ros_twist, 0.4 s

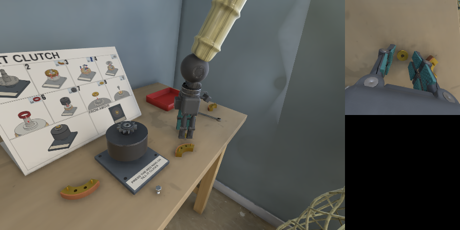R 636 -398 28, 0 0 -100, 5 100 0, 44. Camera 804 76 375, -20 -84 -50, -98 18 10

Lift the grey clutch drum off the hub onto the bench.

twist: {linear: {x: 0.057, y: 0.030, z: 0.110}, angular: {x: 0.00, y: 0.00, z: 0.00}}
gripper: {position: 0.065}
